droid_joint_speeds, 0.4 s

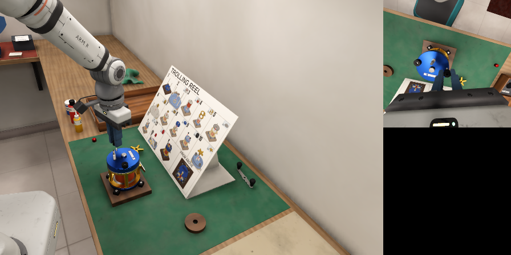R joints -49 13 123 0 43 -167, 328 310 955, 0 0 -100, -58 81 0, 17. Torso joints 471. Base. Camera 365 -365 1450, 23 80 -55, 97 -23 7

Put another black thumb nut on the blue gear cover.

[0.00, 0.03, 0.00, 0.00, -0.03, 0.00, 1.00, 0.000, 0.000, 0.000, 0.000]
